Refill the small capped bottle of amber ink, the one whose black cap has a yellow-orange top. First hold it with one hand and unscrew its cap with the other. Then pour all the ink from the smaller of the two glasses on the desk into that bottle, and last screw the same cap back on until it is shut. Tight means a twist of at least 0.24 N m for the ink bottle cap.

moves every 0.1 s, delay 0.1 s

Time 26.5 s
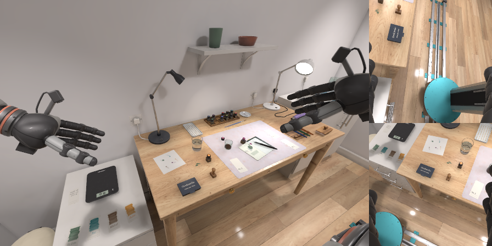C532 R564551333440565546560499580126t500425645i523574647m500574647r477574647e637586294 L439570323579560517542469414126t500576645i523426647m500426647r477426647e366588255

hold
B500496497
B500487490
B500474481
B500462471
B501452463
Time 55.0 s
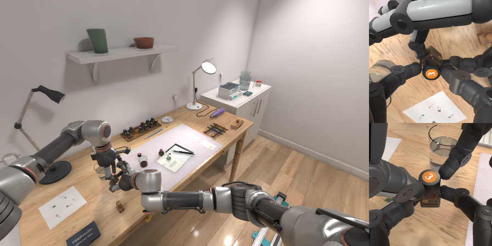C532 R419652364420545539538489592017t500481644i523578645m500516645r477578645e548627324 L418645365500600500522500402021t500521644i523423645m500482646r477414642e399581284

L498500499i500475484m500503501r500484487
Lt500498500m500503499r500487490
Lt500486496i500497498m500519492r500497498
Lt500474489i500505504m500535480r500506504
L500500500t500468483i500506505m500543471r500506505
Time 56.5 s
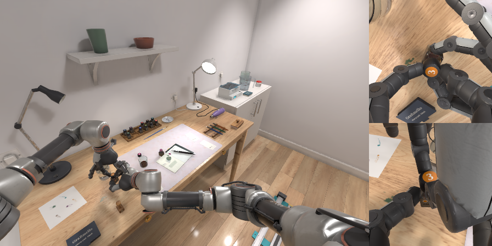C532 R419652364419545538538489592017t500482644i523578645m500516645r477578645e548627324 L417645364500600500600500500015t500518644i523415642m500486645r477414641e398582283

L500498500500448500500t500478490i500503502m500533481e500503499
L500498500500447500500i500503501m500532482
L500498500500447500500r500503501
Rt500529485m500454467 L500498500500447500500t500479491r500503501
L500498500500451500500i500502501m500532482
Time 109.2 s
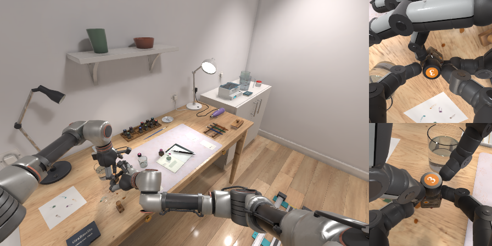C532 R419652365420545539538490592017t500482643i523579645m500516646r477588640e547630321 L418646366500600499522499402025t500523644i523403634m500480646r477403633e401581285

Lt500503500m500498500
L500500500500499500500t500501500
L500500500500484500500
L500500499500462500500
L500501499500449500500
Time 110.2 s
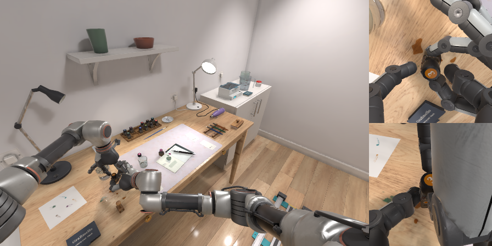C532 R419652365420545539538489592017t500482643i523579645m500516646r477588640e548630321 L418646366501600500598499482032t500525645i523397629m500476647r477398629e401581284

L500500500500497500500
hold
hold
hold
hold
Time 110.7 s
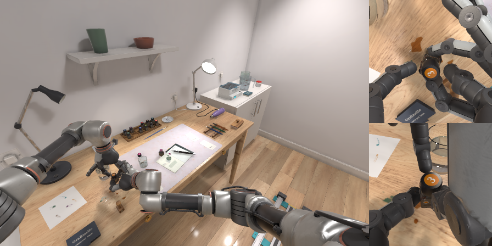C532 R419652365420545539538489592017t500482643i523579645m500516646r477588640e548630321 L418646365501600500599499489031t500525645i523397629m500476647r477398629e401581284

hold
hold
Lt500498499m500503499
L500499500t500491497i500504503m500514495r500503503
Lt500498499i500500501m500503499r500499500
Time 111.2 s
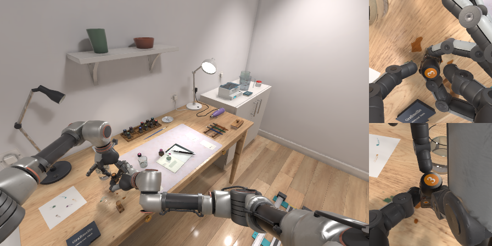C532 R419652365420545539538489592017t500482643i523579645m500516646r477588640e548630321 L418646365501600500599499489028t500524644i523397629m500478646r477398629e401581284

Lt500490497i500503503m500513496r500503503
Lt500483493i500505504m500524489r500504503
Lt500472486i500506505m500539476r500506505
Lt500471485i500506505m500540474r500507505
Li500507505m500540474r500506505
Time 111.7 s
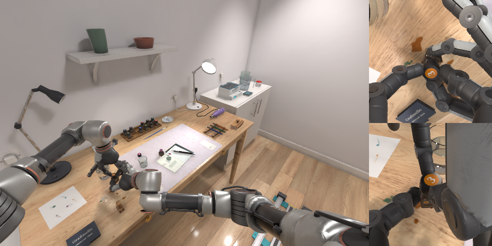C532 R419652365420545539538489592017t500482643i523579645m500516646r477588640e548630321 L418646365501600500599499489015t500518643i523404634m500485644r477403634e401581284

L501499500500502500500t500471485r500507505
L501499500500511500500i500506504r500507504
L500499500500521500500i500507504r500504503
L500499500500525500500r500505503
L500500500500526500500
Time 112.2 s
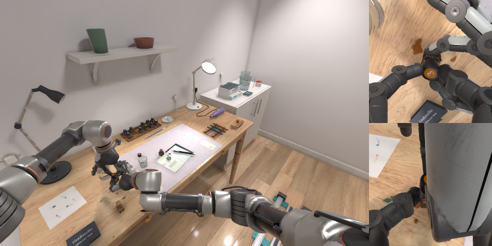C532 R419652365420545539538489592017t500482643i523579645m500516646r477588640e548630321 L418646365500600500595499468014t500517643i523414641m500485644r477412640e401581284

L500500500500526500500i500505502m500541473r500501501
L500499500500526500500i500505502r500501501
L501499500500527500500
L501499500500525500500i500503502r500498498
L499499500500515500500
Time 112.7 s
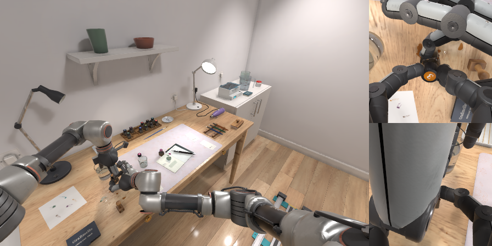C532 R419652364420545539539489592017t500481644i523579645m500515645r477589640e547631321 L418646365500600500568500427012t500516642i523420644m500485644r477415642e401581285

L499500500
L499500500500501500500
hold
hold
hold
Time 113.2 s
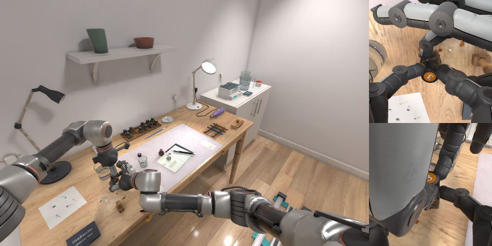C532 R419652365420545539539489592017t500481644i523579645m500515645r477589640e547631321 L418646366500600500561500421012t500515642i523422645m500486644r477417643e401580285

hold
hold
hold
Lt500475487i500500499m500539475r500495497
Lt500487495m500521491r500497499
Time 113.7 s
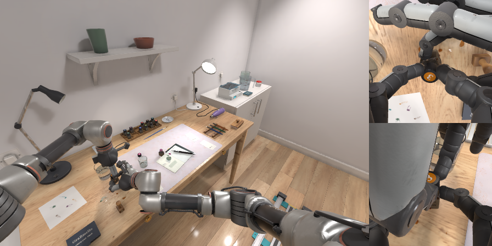C532 R419652365420545539539489592017t500481644i523579645m500515645r477589640e547630321 L418646366500600500561500421012t500515642i523422645m500486644r477417643e401580285

Lt500501500i500499500m500501500r500501500
Li500499500m500499500r500502501
Lt500501499m500499499r500504502
Lt500501499m500499499r500502502
Lt500502500i500497499m500497500r500500501
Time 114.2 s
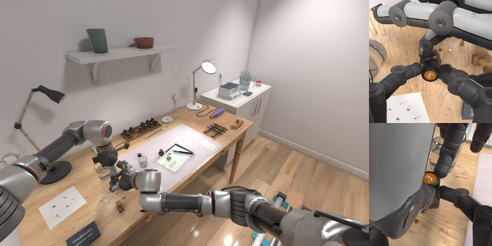C532 R419652365420546539538489592017t500481644i523579645m500515645r477589640e547630321 L418645366500600500561500421018t500519643i523422645m500483645r477418644e401580285

Lt500502500i500496498r500498499
Lr500495497
L500500500500486500500t500501500
L500500499500465500500e500506499
L500500499500452500500
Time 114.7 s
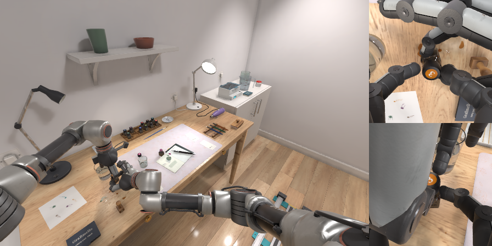C532 R419652365420545539538489592017t500481644i523579645m500515645r477589640e548630321 L418645366500600500573500432023t500521643i523418643m500481645r477415643e401580285

L500500500500448500500i500495497r500494496
L500500500500461500500t500502501i500488492m500498501r500494496
L500500500500483500500t500503501i500487491m500497501r500489492
Li500488492m500497501r500492494
Lt500502501i500492494r500488491
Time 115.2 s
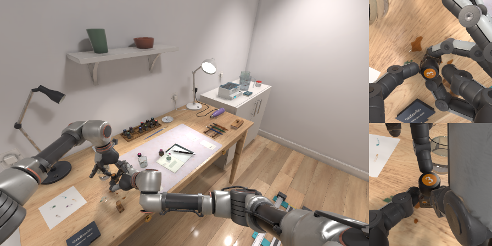C532 R419652365420545539538489592017t500481644i523579645m500515645r477589640e548630321 L418645365500600500599500489027t500523644i523407636m500479646r477408638e401582284

Li500494495
Lt500500501i500495496m500501501r500492493
L500500498t500498500i500497498m500503499
Lt500491497i500503502m500515495r500499499
L499501498t500497500i500501500m500503500r500496497
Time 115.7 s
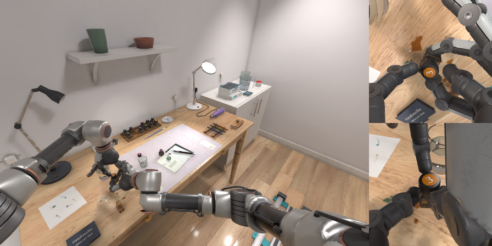C532 R419652365420545539538489592017t500481644i523579645m500515645r477589640e548630321 L418645365500600500599500489026t500523645i523397629m500480646r477401632e400582284

Lt500493501i500499499m500497502
Lt500495499i500498499m500508498r500497497
Lt500483493i500503502m500528487r500502501
Lt500473485i500506505m500542473r500506505
Li500506505r500506505
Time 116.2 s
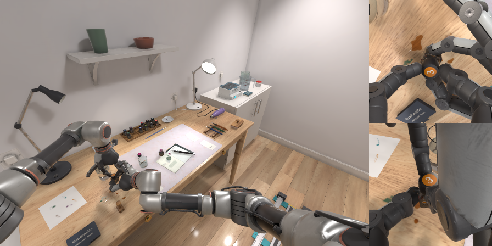C532 R419652365420545539538489592017t500481644i523579645m500515645r477589640e548630321 L417646365500600500599500489017t500518644i523401632m500484645r477400631e400582284

Lt500477489i500506505m500535481r500506505
L500500500500501500500t500483493i500506505m500527488r500507505
L500500500500509500500t500487495i500507505m500522491r500507505
L500500500500519500500i500507504r500507504
L500500500500524500500t500487495i500505503r500507504
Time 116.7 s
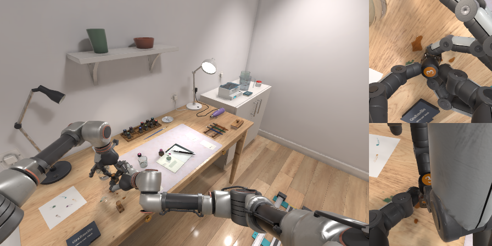C532 R419652365420545539538489592017t500481644i523579645m500515645r477589640e548630321 L417646365500600500598500479017t500517644i523410639m500483646r477410639e400582284

L500500501500524500500i500505503r500507504
L500499501500524500500t500485494i500506503m500524489r500507504
L500499500500523500500t500482492m500528486
L500500500500515500500t500479490m500533482
Lt500476488i500504502m500537478
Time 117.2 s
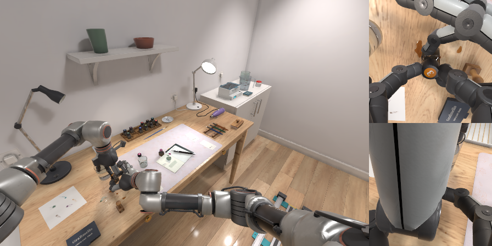C532 R419652365420545539539489592017t500481644i523579645m500515645r477589640e547630321 L417646365500600500580500440015t500517644i523418643m500484646r477419644e400582284

Lt500473486m500540475
R500500500499498500500 Lt500471484i500503501m500543471r500501500
hold
Lr500501500
Lr500501500
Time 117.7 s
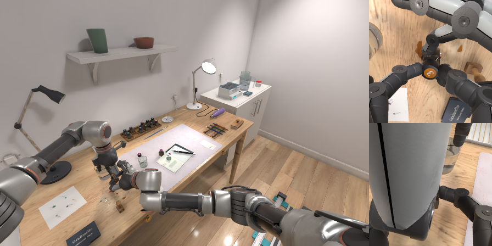C532 R419652365420546538538490592017t500480644i523579645m500515645r477589640e548630321 L417646365500600500579500439014t500517643i523422645m500484645r477421645e400582284

hold
hold
hold
hold
hold
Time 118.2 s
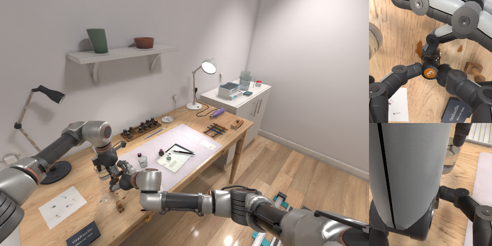C532 R419652365420546538538490592017t500480644i523579645m500515645r477589640e548630321 L417646365500600500579500439014t500517643i523422645m500484645r477422645e400582284

Lt500483493m500527487
Lt500498499m500503499
Lt500501500m500499500
Lt500501500m500499500
Lt500502500m500499500
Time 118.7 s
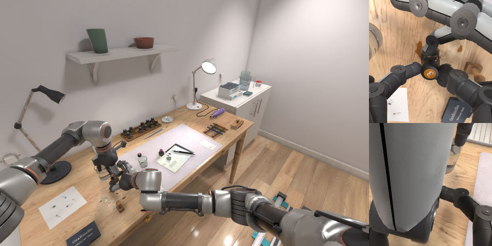C532 R419652365420546538538490592017t500480644i523579645m500515645r477589640e548630321 L418646365500600500579500439019t500518644i523422645m500482646r477422645e400582284

L499500499500501500500t500502500m500499500
Lt500503499m500498499
L500500500t500503499
hold
Lt500501501i500493497m500498501r500493497
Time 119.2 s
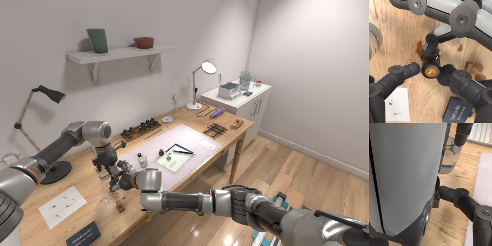C532 R419652365419546538537490592017t500480644i523579645m500515645r477589640e548630322 L417646365500600500578500438024t500522643i523422645m500480645r477422645e400582284

L500500500500493500500t500502501i500484491m500498501r500484491
L500500500500478500500i500484490m500498501r500484490
R500500500501501500500 L500500500500468500500t500502501i500486490m500498500r500485490
L500500500500464500500i500490493
L500500500500470500500i500492494m500499500r500493495
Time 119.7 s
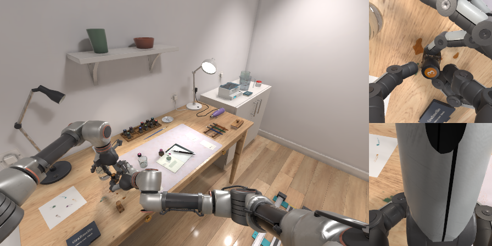C532 R419652365420545539538489592017t500480644i523579645m500515645r477589640e548630321 L417646365500600500595500469029t500524644i523404634m500477646r477403634e400582284

L500500500500485500500r500496497
hold
Li500499499r500499499
hold
Lt500499500m500502500
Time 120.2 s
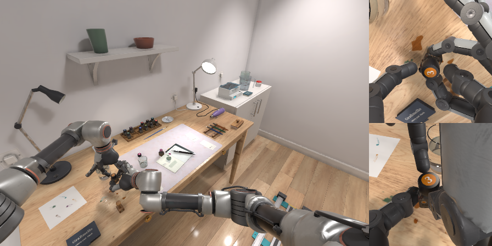C532 R419652365420545539538489592017t500480644i523579645m500515645r477589640e548630321 L417646365500600500599500489030t500525645i523398629m500477646r477398630e400582284

L500501499t500491498i500503502m500513496r500501500
L500502498t500496500i500499500m500503500r500499499
Lt500496500m500503501r500498498
Lt500498500m500504500
Lt500485494i500504504m500524490r500499499
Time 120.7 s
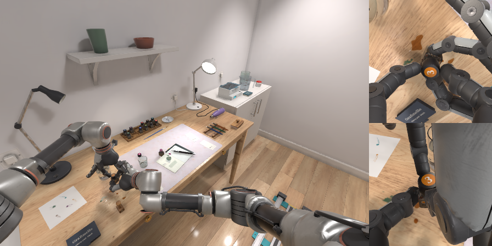C532 R419652365420545539538489592017t500480644i523579645m500515645r477589640e548630321 L417646364500600500599500489021t500520644i523397629m500482646r477401632e399582284

Lt500474487i500506505m500538477r500502502
Lt500476488i500506505m500534480r500506504
Lt500483493i500506505m500526487r500508506
Lt500489496i500506505m500518492
Li500507505r500507504
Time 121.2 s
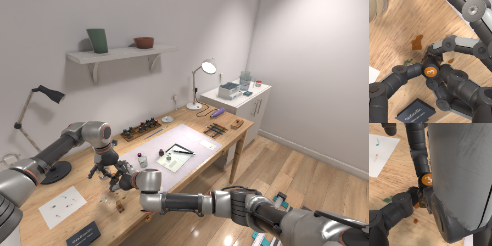C532 R419652365420545539538489592017t500480644i523579645m500515645r477589640e548630321 L417646364500600500599500489016t500518643i523404635m500484645r477408637e399582284

Li500506504r500506504
L500500500500504500500
L500500500500511500500i500504503r500505503
L500500501500516500500i500505503r500502501
L500500501500518500500i500503502
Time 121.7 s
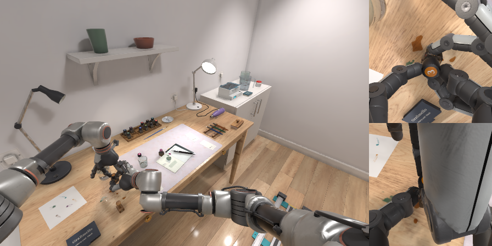C532 R419652365420545539538489592017t500480644i523579645m500515645r477589640e548630321 L417646364500600500598500478017t500518644i523412641m500484645r477416643e399582284

L500499500500518500500i500500499r500501500
L500499500500518500500i500500499
L500500500500519500500t500483493i500501500m500525488r500502501
L500500500500519499500t500480491i500505503m500529485r500503501
L500500500500515499500t500477489i500506503m500533481
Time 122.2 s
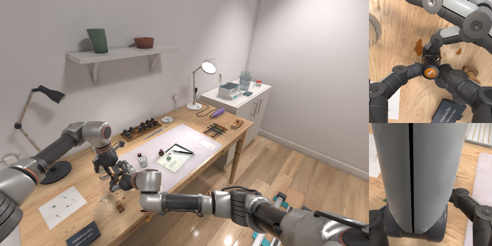C532 R419652365420545539538489592017t500480644i523579645m500515645r477589640e548630321 L417646365500600499584500446015t500518644i523415642m500485645r477417643e400582284

Lt500475487m500537477r500503501
Ri500499500m500457471 Lt500472485m500541473r500503501
Lt500471484i500502501m500543471
R500500500499498500500
hold
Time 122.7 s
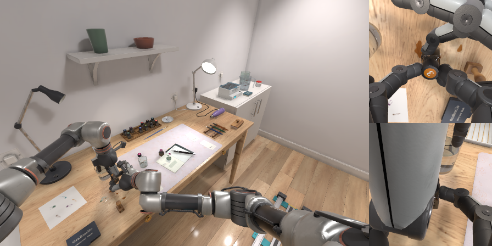C532 R419652365420546539539489592017t500480644i523578645m500515644r477589640e547631321 L417646365501600499579499439014t500517643i523421645m500485645r477422645e400582284

hold
hold
hold
hold
hold
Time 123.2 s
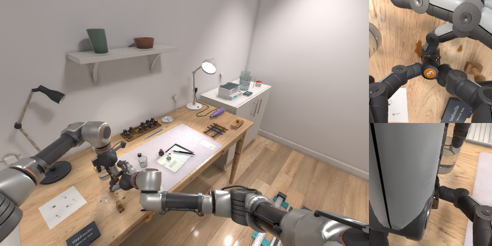C532 R419652365420546538538490592017t500480644i523578645m500515644r477589640e548630321 L417646365501600499579499439014t500517643i523422645m500485645r477422645e400582284

hold
Lt500483493m500526487
Lt500498499m500503499
Lt500501500m500499500
Lt500501500m500499500
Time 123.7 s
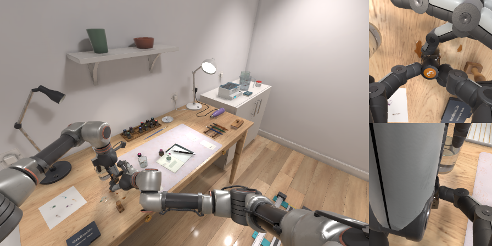C532 R419652365420546538538490592017t500480644i523578645m500515644r477589640e548630321 L417646365501600499579499439017t500518643i523422645m500483646r477422645e400582284

Lt500502500m500499500
R500500500 Lt500502500m500499500
hold
Lt500501499
L500497500t500504500i500495498m500496500r500495498
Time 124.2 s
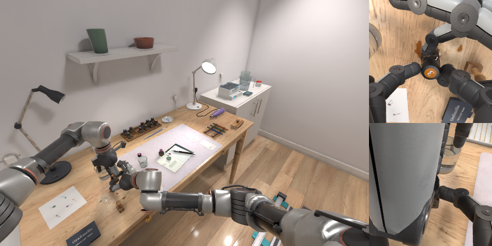C532 R419652365419546538537490592017t500480644i523578645m500515644r477589640e548630322 L417646365501600499579499438022t500521644i523422645m500481646r477422645e399582284

L500493500t500510501i500486492m500490500r500487493
R500501500501501500500 L500486500i500486492r500486492
R500505500 L499476498t500508501i500487491m500493501r500487492
R500512499 L497470491i500488491r500489492
R500519499501500499500 L492470479t500508500i500490492m500492500r500491493
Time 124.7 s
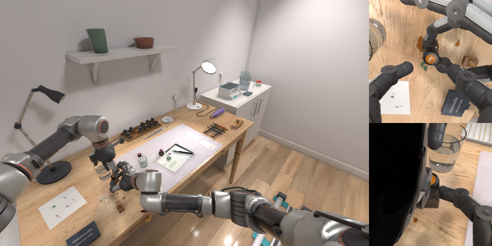C532 R419654365420546539538489592017t500480644i523578645m500515644r477589640e547631321 L417638364500600500579499438041t500530644i523406636m500471646r477407636e398579284

R500523500502500499500 L486473468t500509500m500491500r500493494e461498478
R499525500502500499500 L483478461e459502473
R499520499 L483482458
R500513499501500500500 L483483458i500499499
R501507500 L485484461r500499500
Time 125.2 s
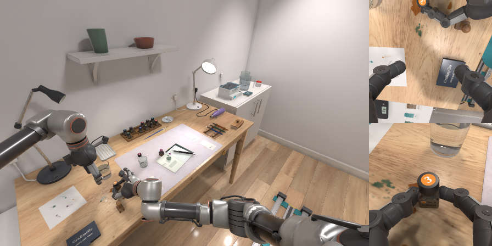C532 R419666364420546540538486592017t500480644i523578645m500515644r477589640e546635315 L409625345500600501579500438058t500539645i523398630m500462647r477398629e378577271

L487486466
R500501500 L490489474
L493493483
Rt500518492m500473487 L496496491499500500500
Rt500502499m500497499
